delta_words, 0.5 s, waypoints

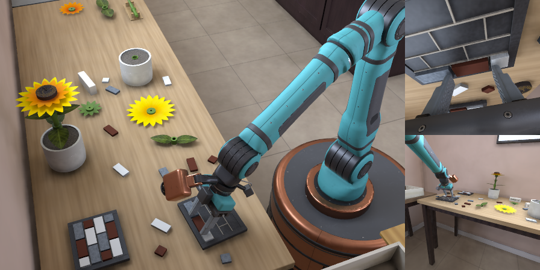R -12 981 689, -45 87 -22, 45 0 -89, 59. Camera 1017, 0 69 72, 100 0 0

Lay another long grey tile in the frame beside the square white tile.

R left 17 up 27 away 30 cw 8 open 4
